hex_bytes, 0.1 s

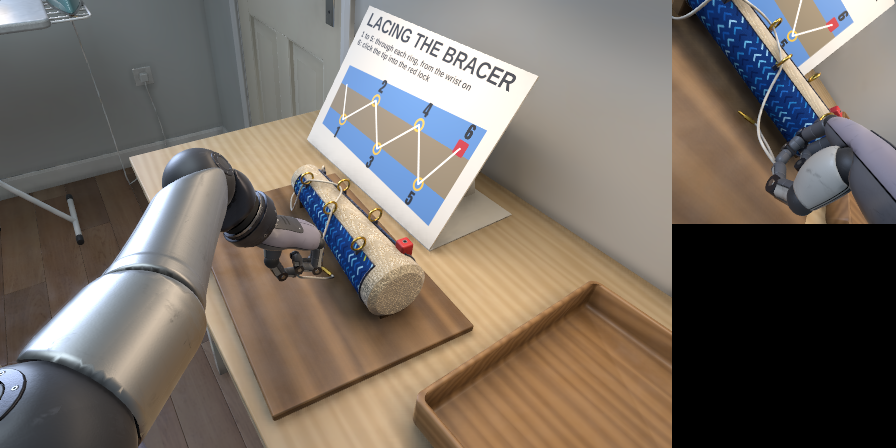R -45 436 422, 3 100 -6, 91 0 42, 0, tips 15 35 91, 16 44 92, 5 37 57, -9 35 50. Base. Camera 509, 1 63 77, 100 -1 0

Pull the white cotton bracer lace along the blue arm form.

7FF7FC79B80C823838FFF800800800800800800800800800800800800800800800
